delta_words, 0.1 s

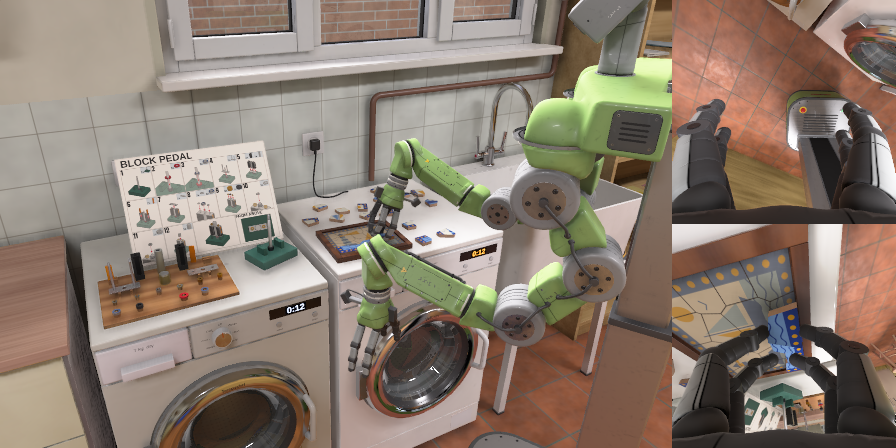R 118 700 1395, -34 92 -17, 19 -11 -98, 31, tips 18 -23 147, 18 24 147, -18 14 144, -18 -15 144. L 83 793 966, 0 100 0, 55 0 83, 126, tips 18 74 147, 18 -74 147, -18 -74 147, -18 74 147. Base. Camera 1603, 0 43 90, 100 1 0

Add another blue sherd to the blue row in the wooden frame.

R down 1 tipaway 0 close 15t500507498i500489497m500501500r500499500 L right 0 tipaway 0 B500500500
